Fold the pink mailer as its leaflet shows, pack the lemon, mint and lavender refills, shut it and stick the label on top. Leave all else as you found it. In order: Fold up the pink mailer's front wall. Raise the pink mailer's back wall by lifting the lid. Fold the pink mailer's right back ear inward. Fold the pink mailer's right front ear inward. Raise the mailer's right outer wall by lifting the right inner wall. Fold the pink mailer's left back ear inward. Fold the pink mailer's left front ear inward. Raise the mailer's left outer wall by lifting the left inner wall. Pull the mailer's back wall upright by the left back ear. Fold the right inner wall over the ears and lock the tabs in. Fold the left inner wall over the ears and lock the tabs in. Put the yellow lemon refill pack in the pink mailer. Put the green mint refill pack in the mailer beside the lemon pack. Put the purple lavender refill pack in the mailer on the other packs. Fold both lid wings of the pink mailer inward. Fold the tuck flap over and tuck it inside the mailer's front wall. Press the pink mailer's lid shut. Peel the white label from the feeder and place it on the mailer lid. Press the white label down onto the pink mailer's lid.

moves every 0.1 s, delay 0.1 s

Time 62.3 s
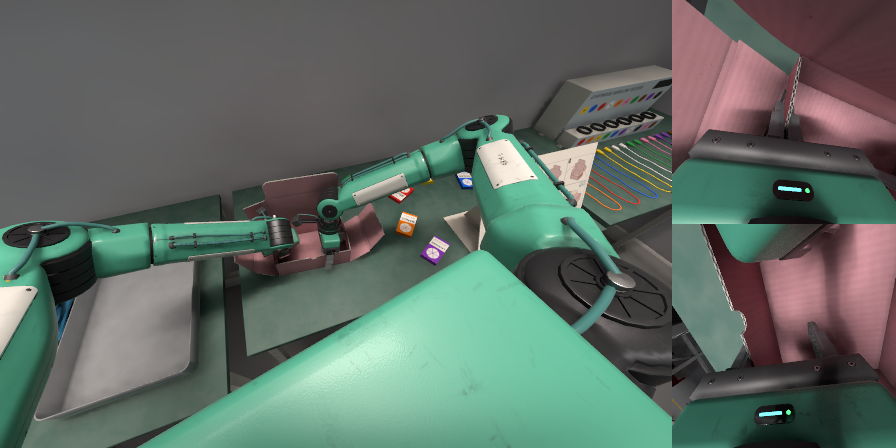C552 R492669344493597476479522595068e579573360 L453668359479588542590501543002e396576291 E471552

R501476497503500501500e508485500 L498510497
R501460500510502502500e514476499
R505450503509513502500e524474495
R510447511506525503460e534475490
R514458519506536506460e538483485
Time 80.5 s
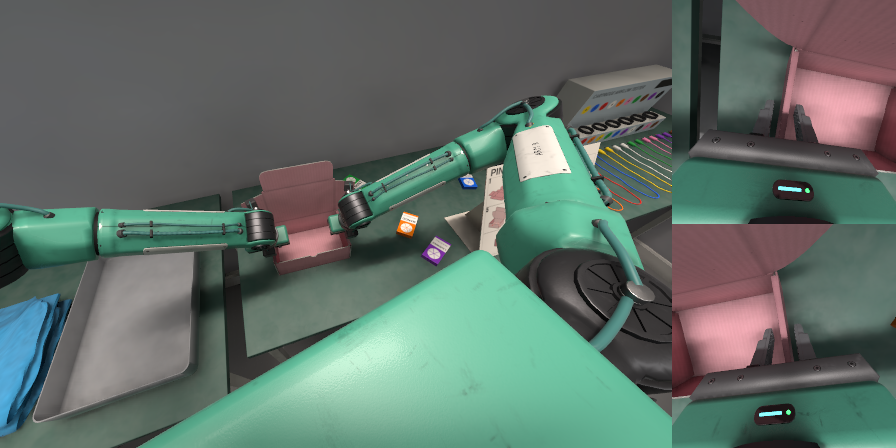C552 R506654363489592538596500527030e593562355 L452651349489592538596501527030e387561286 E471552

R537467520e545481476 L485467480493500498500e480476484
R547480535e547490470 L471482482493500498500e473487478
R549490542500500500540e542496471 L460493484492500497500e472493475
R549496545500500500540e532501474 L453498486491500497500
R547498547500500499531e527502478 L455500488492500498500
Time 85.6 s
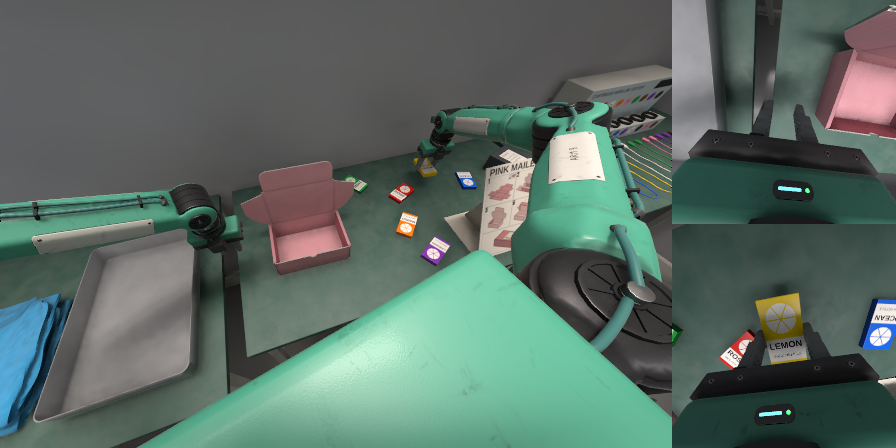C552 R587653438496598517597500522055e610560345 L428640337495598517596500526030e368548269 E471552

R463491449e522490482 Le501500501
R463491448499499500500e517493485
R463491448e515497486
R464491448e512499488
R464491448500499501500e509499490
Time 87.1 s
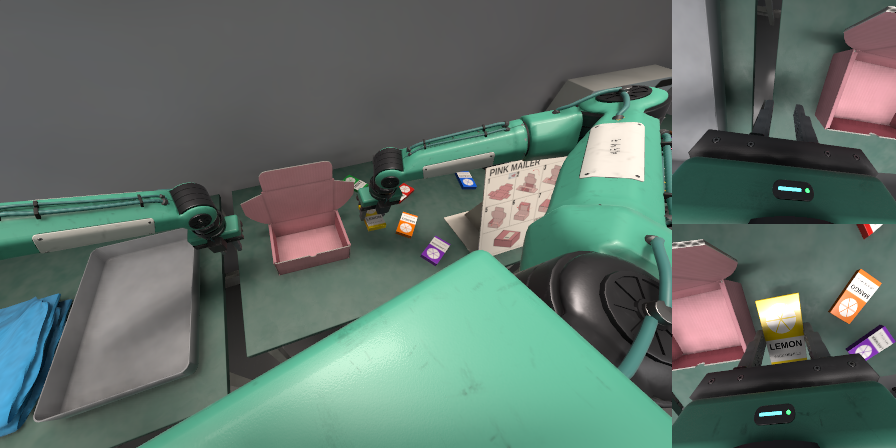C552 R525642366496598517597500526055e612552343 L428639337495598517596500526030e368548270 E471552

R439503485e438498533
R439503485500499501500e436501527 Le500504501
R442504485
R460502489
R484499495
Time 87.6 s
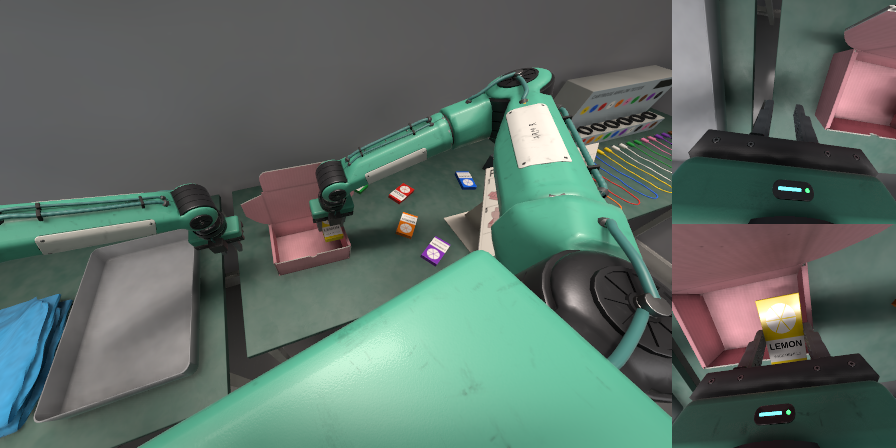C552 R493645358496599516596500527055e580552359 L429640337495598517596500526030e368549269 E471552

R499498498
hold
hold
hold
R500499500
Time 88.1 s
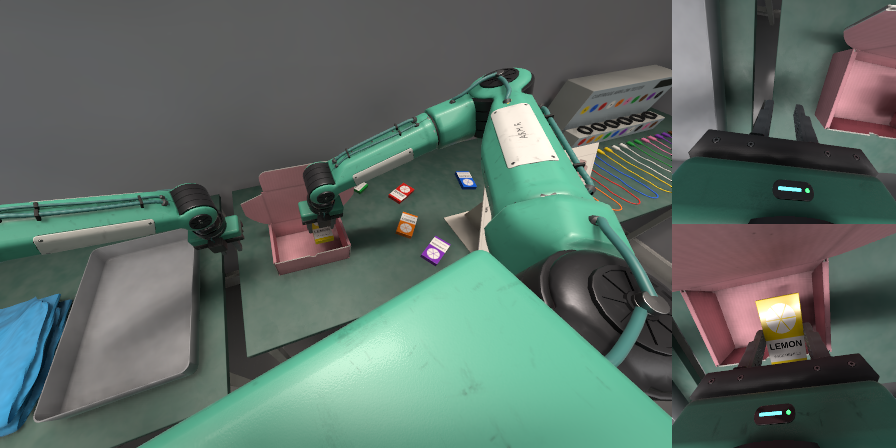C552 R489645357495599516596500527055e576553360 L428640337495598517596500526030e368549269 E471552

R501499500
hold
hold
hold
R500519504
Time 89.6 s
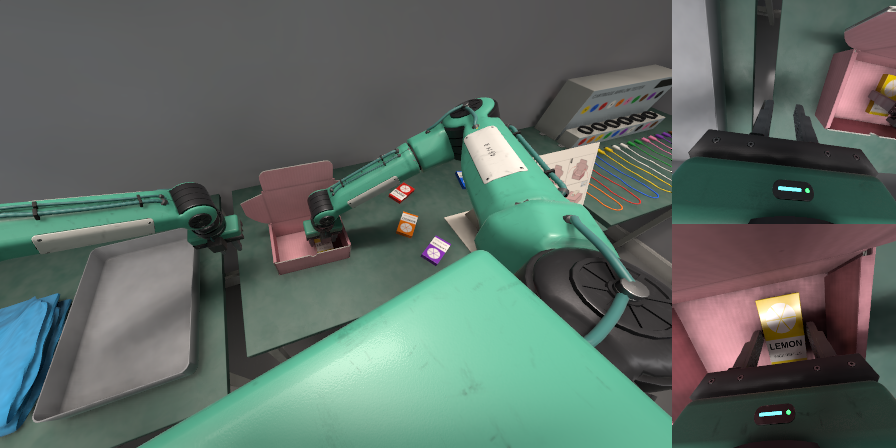C552 R489670361495598517596500527063e571566361 L428639337495598517596500526030e368548269 E471552

hold
hold
R500494499
R501471496e506483500
R503446493e512469499 Le502499502
R507434495500498500500e520463497 Le501501501
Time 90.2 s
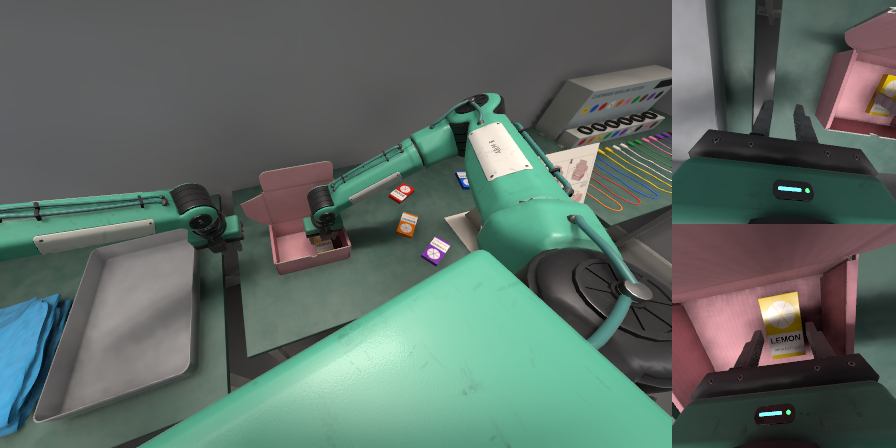C552 R489663360495598517596500527063e572564361 L428640337495598517596500526030e368549269 E471552

R515440501500495500513e530470492
R532459514500488500500e543477486
R551482525500482499500
R560492532500479499500
R560494533500478500500
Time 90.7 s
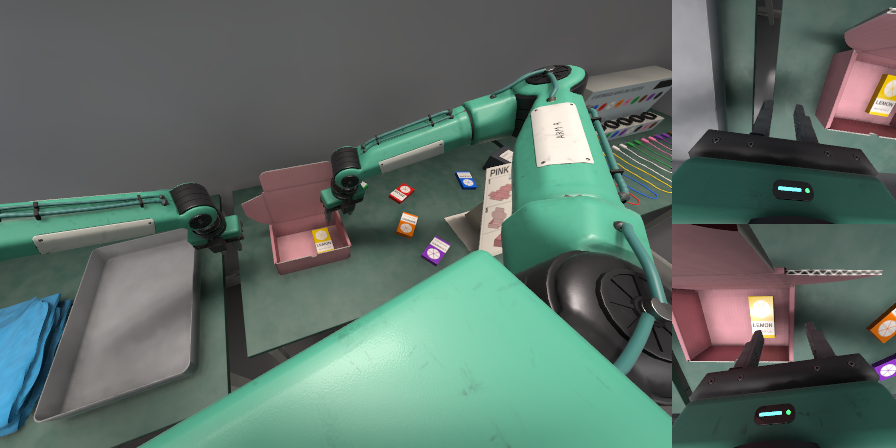C552 R506641368492598516589500546063e593550355 L428640337495598517596500526030e368548269 E471552

R555493537500477500500e545502472
R549494543501478499500e530500479
R537497551501483499500
R525500558500488499500
R510505563500493499500
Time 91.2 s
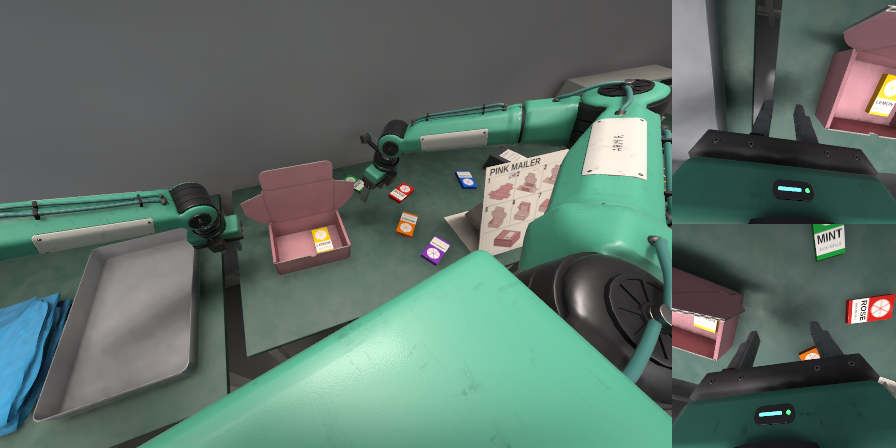C552 R530639392487598511567501574076e614550342 L428639337495598517596500526030e368548270 E471552

R496508564e460502527
R484513562
R477517559
R475527552
R477533543
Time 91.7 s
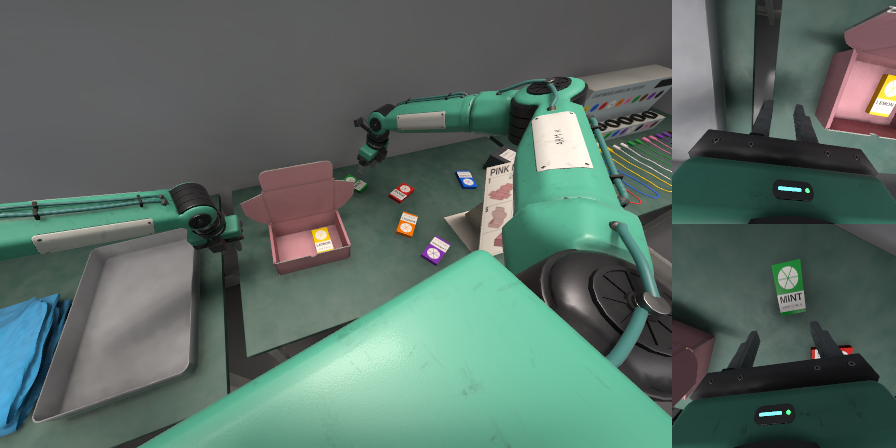C552 R526646425486599510564501577076e595554354 L428639337495598517596500526030e368548269 E471552

R484524524e459519513
Re482508505
R498499498
hold
hold
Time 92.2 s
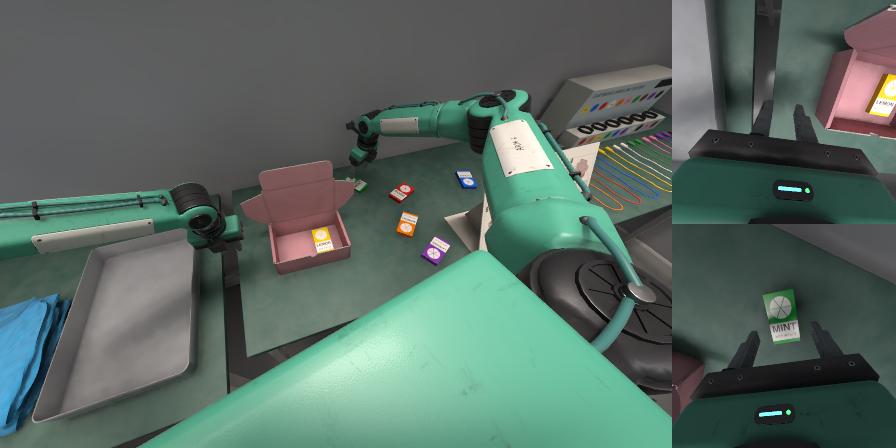C552 R521654434486598511564500577076e581561359 L429639337495598517596500526030e368548269 E471552

hold
R498499498
R498499498
hold
hold
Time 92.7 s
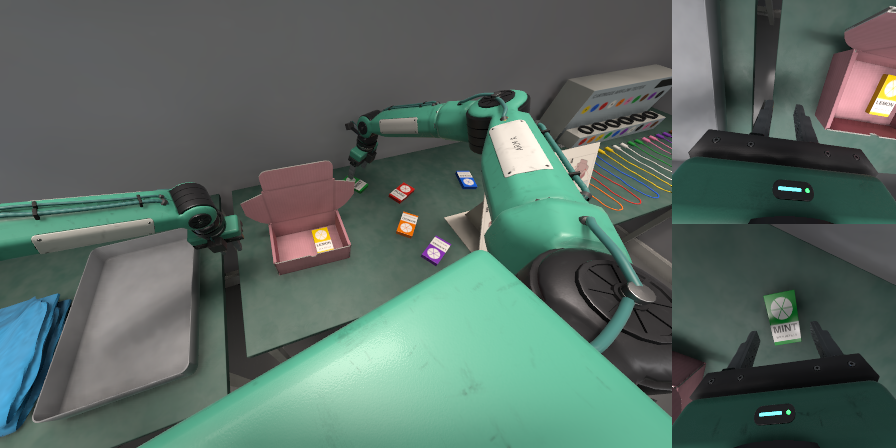C552 R520654434487599511564500577076e580561359 L428639337495598517596500526030e368548269 E471552

hold
R497517499501500500497
R496534500
R497536500e479522504
R499526500500500500500
R499515499
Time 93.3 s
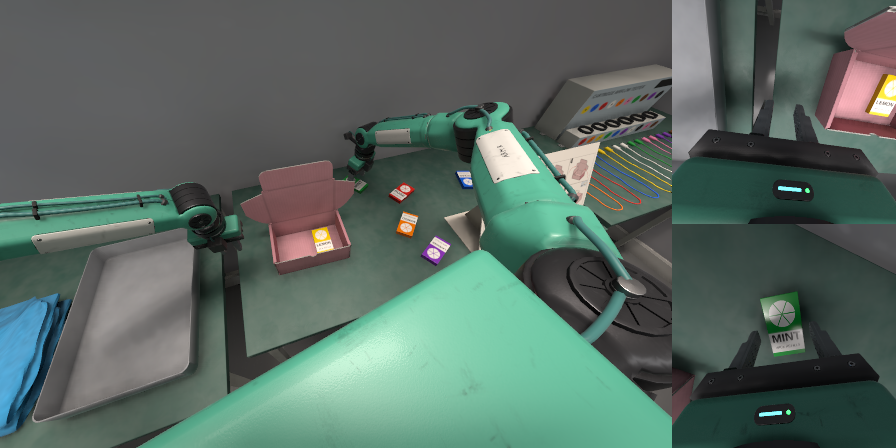C552 R519666434487598511564500577073e576568360 L428639337495598517596500526030e368548269 E471552

R500508498500500500479
hold
R500500498
hold
R500500499501500500496
hold
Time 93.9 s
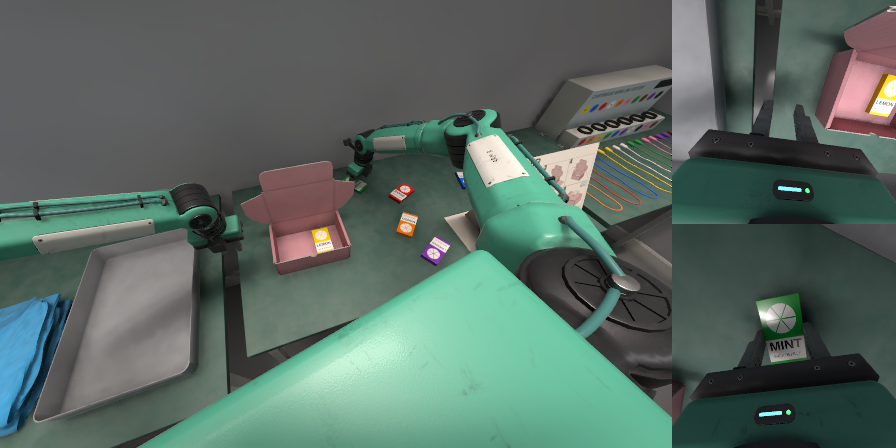C552 R519671434486598511564500577055e573571360 L428639337495598517596500526030e368548269 E471552

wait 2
R500498499
R500492499
R501482496
R509468481
R518460465
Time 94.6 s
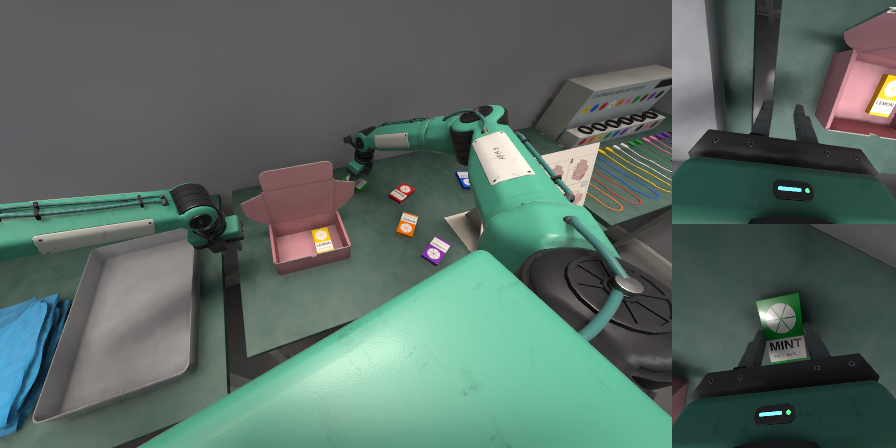C552 R520666433486598512564500577055e576569359 L429640337495598517596500526030e368548269 E471552

R524465451e552469483 Le501501501
R526475442499500500500e552477479
R525482438e550484475 Le502500502
R522484437499502500500e546490473
R516483436499507500500e540494473
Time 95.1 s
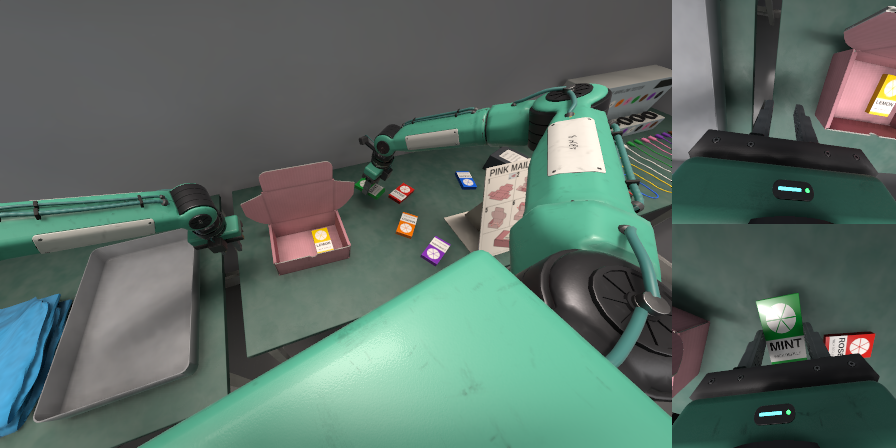C552 R532652406487598512564499577055e603555350 L428639337495598517596500526030e368547269 E471552

R510479435499512500500e536501473
R498476437499514500500e527504478
R486473441499514500500
R469473448499514500500
R457477455499515500500
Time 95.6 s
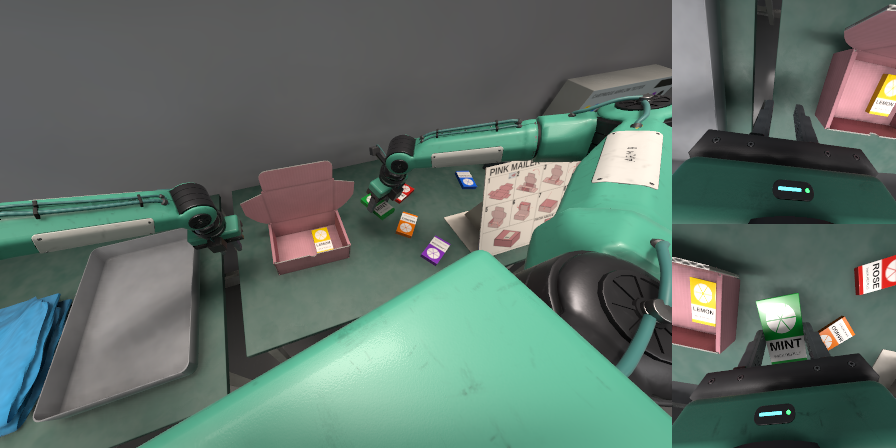C552 R532640375489598514580500561055e620554337 L428639337495598517596500526030e368548270 E471552

R446484463499515500500e457491533
R440491470499515500500e442491539
R437499476500514500500e434495539
R437506480500514500500e429503534
R436511483500512501500e426506529
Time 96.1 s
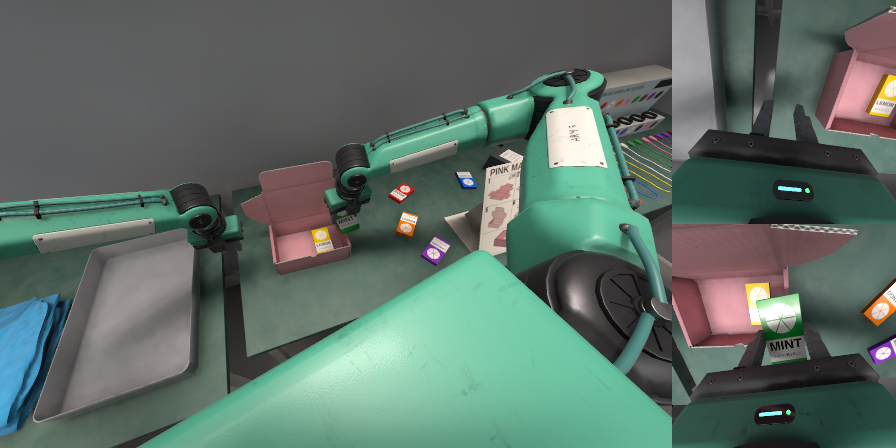C552 R502635358494599516593499537055e598550352 L428639337495598517596500526030e369548270 E471552

R436514485500508501500e427508522 Le500504501
R436517487500504501500e429512516
R442519489e436518509
R463511494e460511504
R488504498
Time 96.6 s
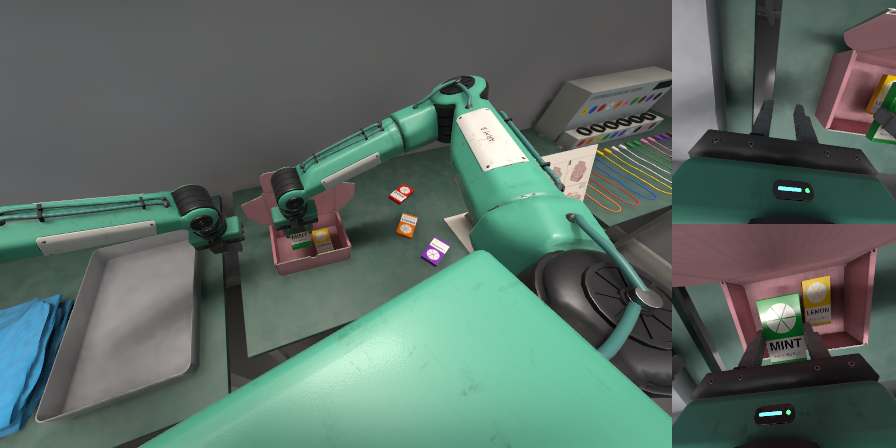C552 R471645352496599516596499527055e560556363 L429640337495598517596500526030e369549270 E471552

R501498500
hold
hold
hold
R501499500
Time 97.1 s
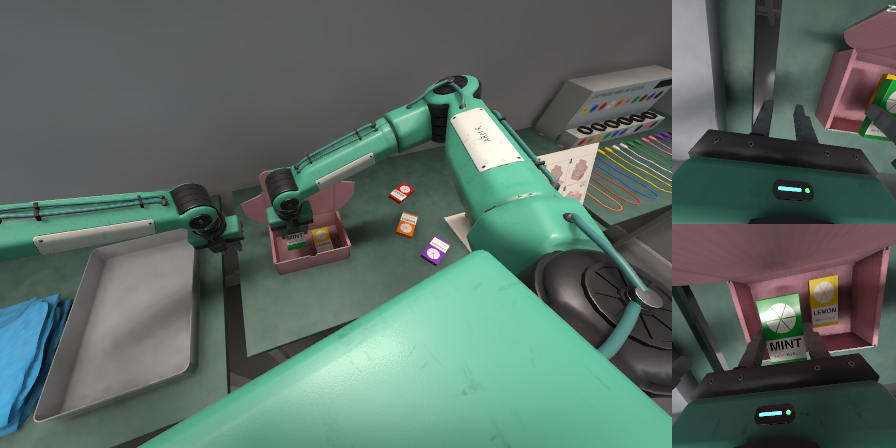C552 R469645352495599516596500527055e557557363 L428640337495598517596500526030e368549269 E471552

R502499501
hold
hold
hold
R499519503
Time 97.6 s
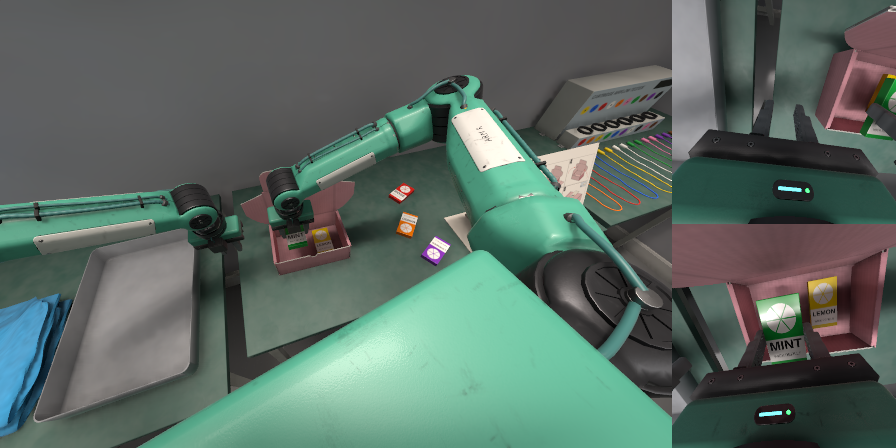C552 R470645352495599516596500527055e557557363 L429640337495598517596500526030e368549269 E471552

R498538508
R498548509e488526499
R498545507e487525498
R499536502e490521498
R500523500
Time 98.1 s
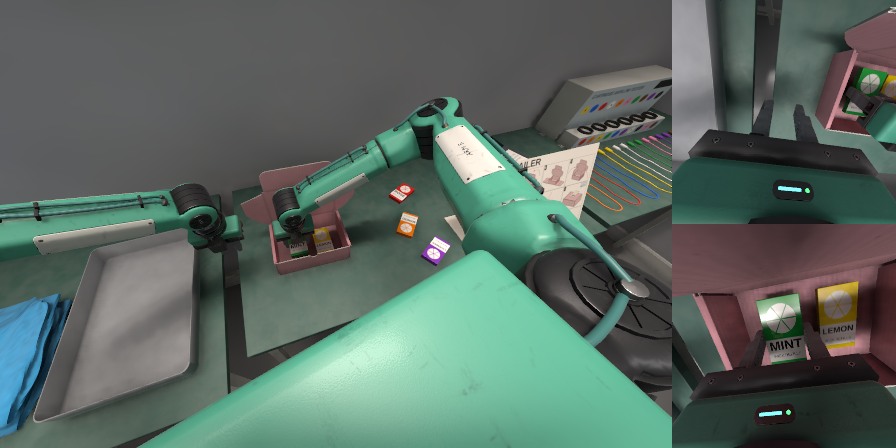C552 R469665356496599516596500527055e554566363 L429640337495598517596500526030e368549269 E471552

R500511499
R500505499500500500510
R500501499500500500508
hold
hold
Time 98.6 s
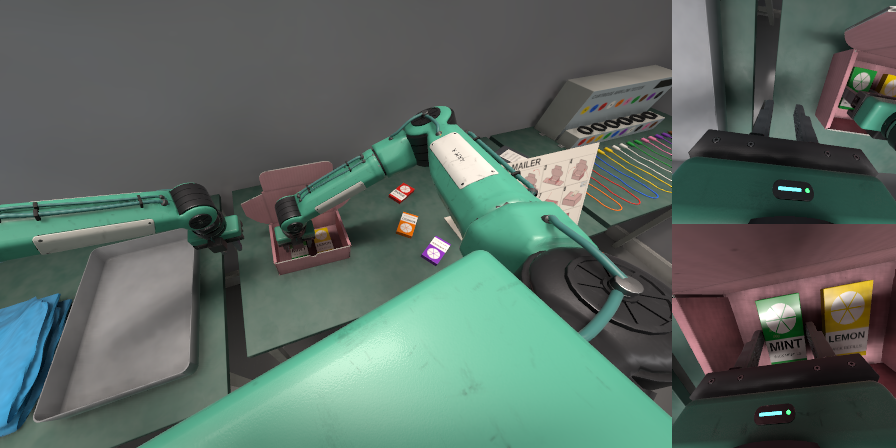C552 R469670356496599516596500527063e552571362 L429639337495598517596500526030e368549269 E471552

R501499499
hold
R502495498
R508475496
R517454494e521474502
R531450493e535470500
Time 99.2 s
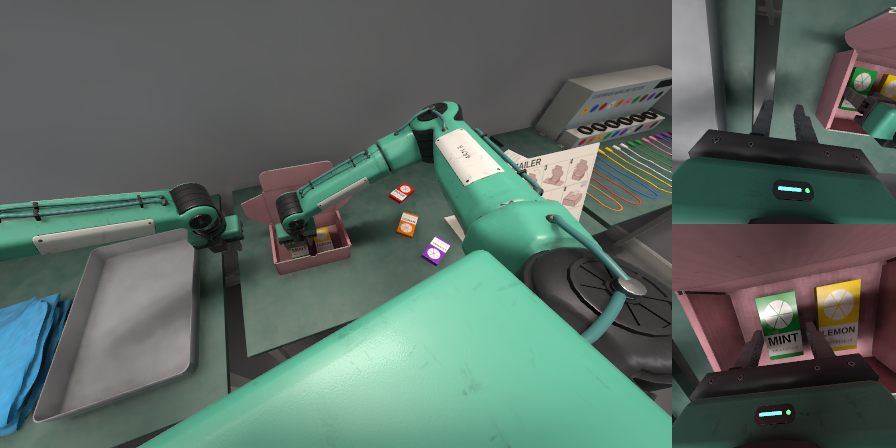C552 R471663355495599516596500527063e555568362 L429640337495598517596500526030e369549269 E471552

R543457493500500500513e546473497 Le502500502
R553468495e555480493
R558478496500501500500e559487486
R560484498500506500500e560490482
R561490497500512499500
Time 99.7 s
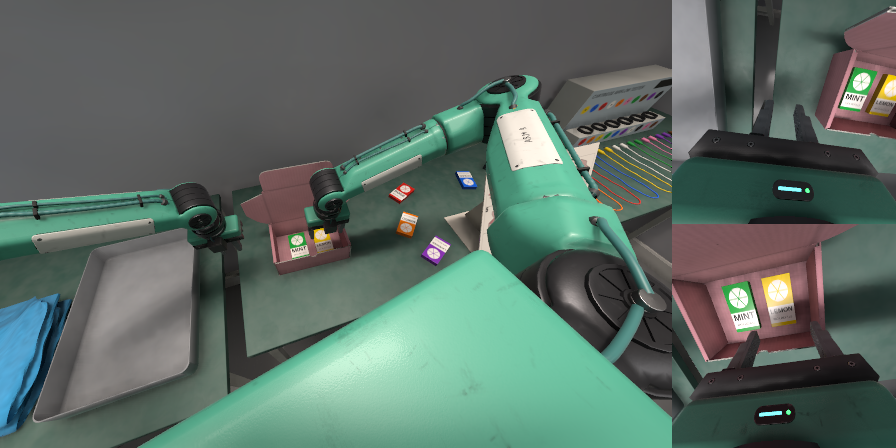C552 R496645353495598517597500526076e581555359 L428639337495598517596500526030e368548269 E471552

R562494498500518499500
R563498498500521499500
R562500499500522500500
R561501500500522500500
R562502499500522499500
